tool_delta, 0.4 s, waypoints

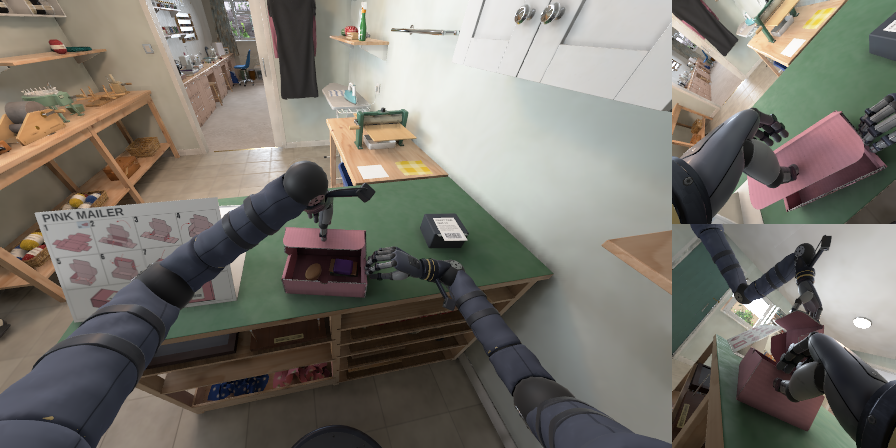R 103 535 384, -85 51 7, -51 -86 6, 13, tips 15 33 125, 21 60 125, 4 63 126, -12 60 122, -27 63 109. L -28 392 421, 0 100 0, -6 0 -100, 46, tips 15 -17 124, 21 -77 125, 4 -77 125, -12 -77 121, -27 -79 109. Base. Head -3 42. Camera 605, 0 67 74, 100 0 0

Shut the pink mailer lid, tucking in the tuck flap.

R500494506501500500487t500501500i501500501m500495499r500500500 L500499505500500500499t500500500i500500500m500500500r500500500l500500500 B500500500
